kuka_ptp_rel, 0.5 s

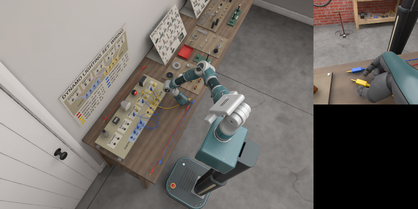R joints 68 49 -121 70 -77 89 61, 322 -403 -7, -29 -52 -81, -87 49 0, 13, tips 15 27 124, 15 67 126, 6 43 74, -10 40 66, -21 39 60. Torso joints 876. Base. Camera 161 444 1482, 21 -41 -89, -87 -49 2

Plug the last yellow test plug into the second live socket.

PTP_REL {A1 -1.68, A2 -1.48, A3 0.20, A4 -2.79, A5 0.37, A6 -0.67, A7 -1.17}
GRIP(13.6)
